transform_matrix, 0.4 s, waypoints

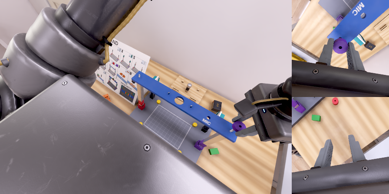R 400 -359 202, 22 43 -88, 89 -46 0, 34. L 335 -105 310, 0 0 -100, 87 49 0, 28. Base. Camera 105 40 633, 41 30 -86, 59 -81 0
right matrix: 0.400 0.890 0.219 0.400 0.781 -0.456 0.427 -0.359 0.479 0.000 -0.878 0.202; gripper: 0.034
left matrix: -0.489 0.872 -0.001 0.335 0.872 0.489 0.003 -0.105 0.003 0.000 -1.000 0.310; gripper: 0.028
base: 0.000 0.000 0.000

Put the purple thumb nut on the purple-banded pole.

right matrix: 0.399 0.890 0.221 0.400 0.780 -0.456 0.428 -0.358 0.482 0.002 -0.876 0.202
left matrix: -0.486 0.874 0.006 0.336 0.874 0.486 -0.003 -0.106 -0.005 0.004 -1.000 0.305; gripper: 0.001
